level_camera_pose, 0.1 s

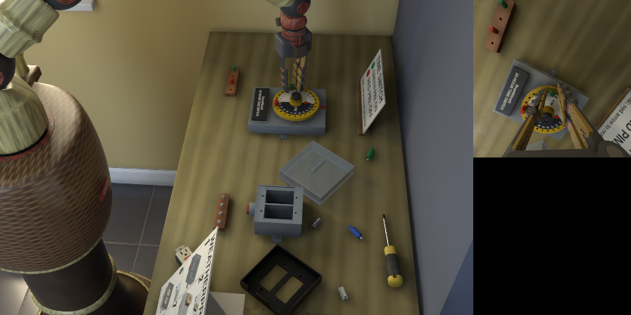R 102 1118 1284, 0 100 0, 91 0 41, 26. Base. Camera 2055, -4 74 67, 100 5 0
R525779571500600500591500541026 B500500500

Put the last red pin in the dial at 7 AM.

R525777571501600500591499541026
